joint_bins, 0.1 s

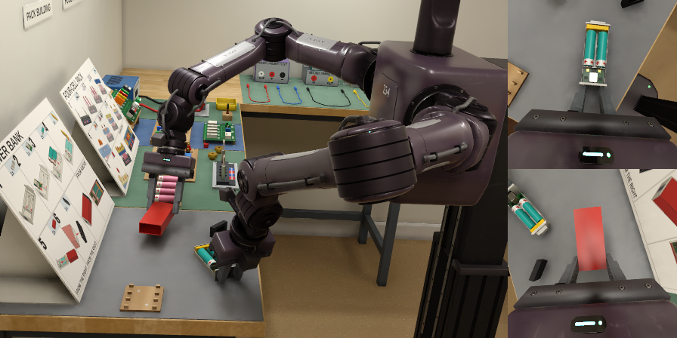R joints 100 41 -115 89 -49 19 -114, 563 -127 54, 9 41 -91, 98 -22 0, 48. L joints 102 51 -124 123 -40 -8 -90, 415 96 19, 18 -38 -91, -91 -42 0, 24. Torso joints 748. Base. Camera 479 1108 639, -9 -93 -36, -100 6 7

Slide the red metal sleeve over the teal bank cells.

132 122 121 125 125 142 99 89 128 128 128 128 128 128 128 56 128 128 128 128
